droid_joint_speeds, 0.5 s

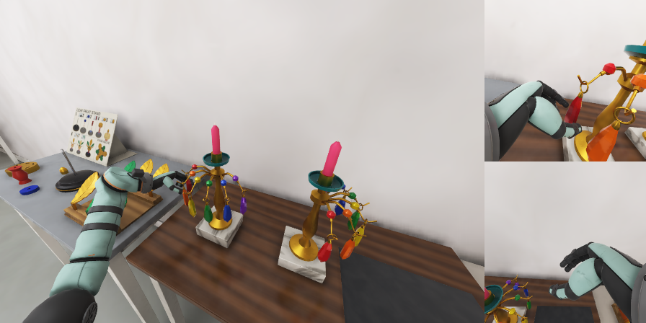R joints 91 120 -23 110 138 -115 126, 410 -401 480, 45 35 -82, 62 -78 0, 36, tips 12 15 105, 18 63 106, 4 64 106. L joints 67 20 16 63 -142 97 164, 689 127 172, -21 -86 -47, -97 25 -3, 23, tips 13 -15 104, 13 -63 106, 6 -37 61. Torso joints 147. Base. Head -5 14. Camera 227 -10 522, 87 -9 -48, -9 -100 2

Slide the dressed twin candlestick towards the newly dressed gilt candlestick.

[-0.08, -0.20, 0.00, -0.17, 0.01, -0.10, -0.12, 0.28, 0.000, -0.024, 0.000, 0.000, 0.027, 0.000, 0.000, 0.024, 0.000, 0.05, 0.10, 0.01, -0.14, 0.06, 0.03, -0.10, 0.72, 0.000, 0.000, 0.000, 0.000, 0.000, 0.000, 0.000, 0.000, 0.002, 0.000, 0.000, 0.000, 0.000, 0.00, 0.00]
